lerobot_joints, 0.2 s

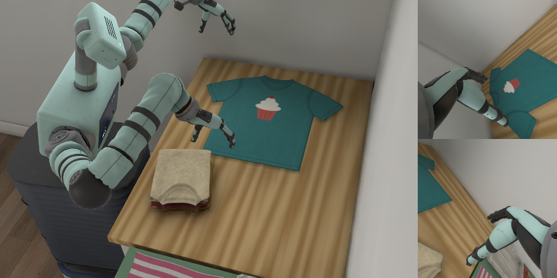R joints 127 78 -71 113 -124 108 -150, 515 -181 300, 0 0 -100, 100 0 0, 81, tips 13 -10 103, 18 89 104, 3 90 105. L joints 104 95 -37 119 140 -122 95, 449 278 326, 0 0 -100, -100 0 0, 81, tips 13 10 103, 18 -89 104, 3 -90 105. Torso joints 134. Base. Camera 724 -1027 1211, -17 67 -72, 98 18 -7
{"right_j1.pos": 126.7, "right_j2.pos": 78.4, "right_j3.pos": -70.8, "right_j4.pos": 113.0, "right_j5.pos": -124.2, "right_j6.pos": 107.8, "right_j7.pos": -150.2, "right_grip.pos": 100, "right_thumb_x.pos": 12.6, "right_thumb_y.pos": -10.3, "right_thumb_z.pos": 103.3, "right_index_x.pos": 17.8, "right_index_y.pos": 89.0, "right_index_z.pos": 104.3, "right_middle_x.pos": 3.4, "right_middle_y.pos": 89.6, "right_middle_z.pos": 105.3, "left_j1.pos": 104.0, "left_j2.pos": 95.0, "left_j3.pos": -37.5, "left_j4.pos": 119.1, "left_j5.pos": 139.9, "left_j6.pos": -122.4, "left_j7.pos": 95.4, "left_grip.pos": 100, "left_thumb_x.pos": 12.7, "left_thumb_y.pos": 10.3, "left_thumb_z.pos": 103.3, "left_index_x.pos": 17.8, "left_index_y.pos": -89.0, "left_index_z.pos": 104.3, "left_middle_x.pos": 3.5, "left_middle_y.pos": -89.5, "left_middle_z.pos": 105.2, "t1.pos": 133.9, "forward.pos": 0.0, "left.pos": 0.0, "turn_left.pos": 0.0}

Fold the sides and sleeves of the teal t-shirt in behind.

{"right_j1.pos": 126.6, "right_j2.pos": 77.3, "right_j3.pos": -71.1, "right_j4.pos": 112.3, "right_j5.pos": -124.6, "right_j6.pos": 107.6, "right_j7.pos": -149.8, "right_grip.pos": 100, "right_thumb_x.pos": 12.6, "right_thumb_y.pos": -10.3, "right_thumb_z.pos": 103.3, "right_index_x.pos": 17.8, "right_index_y.pos": 89.0, "right_index_z.pos": 104.3, "right_middle_x.pos": 3.4, "right_middle_y.pos": 89.6, "right_middle_z.pos": 105.3, "left_j1.pos": 102.9, "left_j2.pos": 94.9, "left_j3.pos": -37.2, "left_j4.pos": 118.5, "left_j5.pos": 138.6, "left_j6.pos": -121.5, "left_j7.pos": 94.1, "left_grip.pos": 100, "left_thumb_x.pos": 12.7, "left_thumb_y.pos": 10.3, "left_thumb_z.pos": 103.3, "left_index_x.pos": 17.8, "left_index_y.pos": -89.0, "left_index_z.pos": 104.3, "left_middle_x.pos": 3.5, "left_middle_y.pos": -89.5, "left_middle_z.pos": 105.2, "t1.pos": 134.0, "forward.pos": -0.1, "left.pos": 0.0, "turn_left.pos": 0.0}
